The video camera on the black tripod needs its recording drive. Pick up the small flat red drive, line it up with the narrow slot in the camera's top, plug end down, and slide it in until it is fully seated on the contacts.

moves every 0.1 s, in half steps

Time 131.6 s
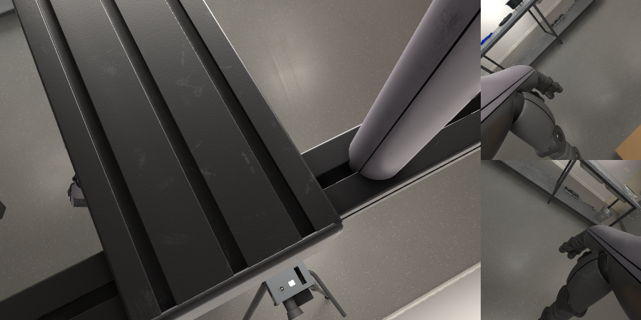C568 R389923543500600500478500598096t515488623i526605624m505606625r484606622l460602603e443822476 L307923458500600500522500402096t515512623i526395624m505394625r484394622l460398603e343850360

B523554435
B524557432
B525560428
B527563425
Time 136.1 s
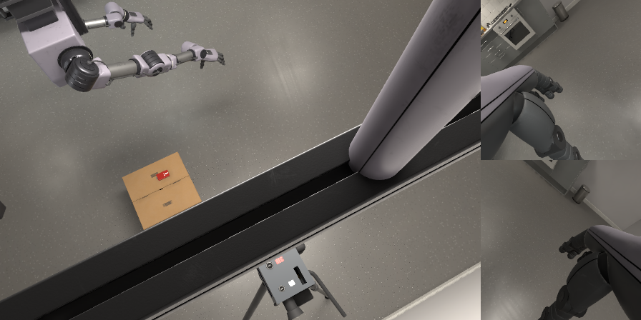C568 R450945579500600500589500546096t515488623i526605624m505606625r484606622l460602603e395849508 L347946638500600500411500454096t515512623i526395624m505394625r484394622l460398603e264872581

R502548502e500546500 L500546500e500546500
R504546503e500544500 L500542500e500544500
R502550502e498546500 L500546500e502546498
R502550500e500548500 L500548500e502546500
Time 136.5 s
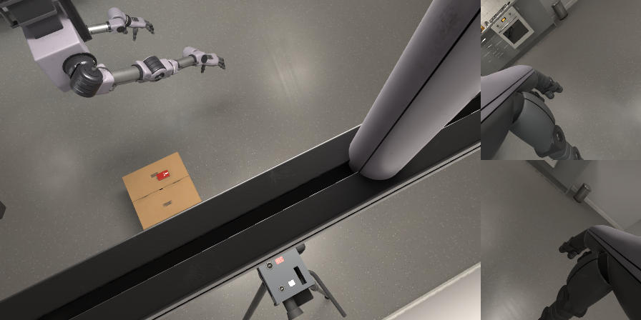C568 R450955579500600500589500546096t515488623i526605624m505606625r484606622l460602603e395859508 L347955638500600500411500454096t515512623i526395624m505394625r484394622l460398603e264882581

R502550502e498548500 L500548500e502546500
R502548502e500546500 L500548500e500546500
R502548502e500546500 L500546500e500546500
R502548502e500546500 L500544500e500544500
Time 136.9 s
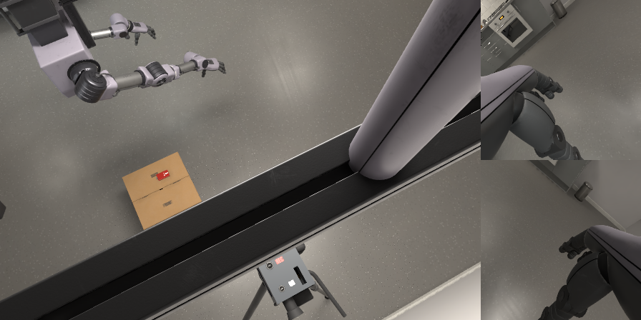C568 R450965579500600500589500546096t515488623i526605624m505606625r484606622l460602603e395869508 L348966638500600500411500454096t515512623i526395624m505394625r484394622l460398603e264892581

R502548502e498546500 L500546500e500544500
R500548502e500546500 L500546500e500546500
R502542502e505536505 L500540500e498544502
R502532502e528498516 L500530500e493538503
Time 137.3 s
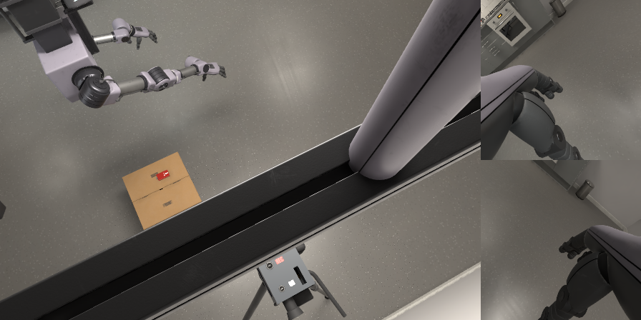C568 R450975579500600500589500546096t515488623i526605624m505606625r484606622l460602603e396879509 L348975638500600500411500454096t515512623i526395624m505394625r484394622l460398603e264902581

R502520502e524490516 L500522500e496526501
R502506500
hold
hold
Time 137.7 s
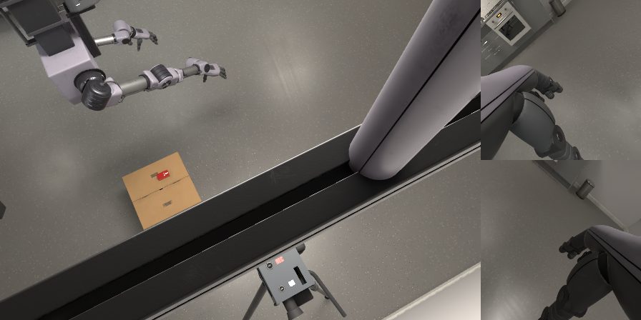C568 R450977579500600500589500546096t515488623i526605624m505606625r484606622l460602603e399877511 L347977638500600500411500454096t515512623i526395624m505394625r484394622l460398603e263905582

R500502500
hold
hold
R500504500e502502500 L500504500
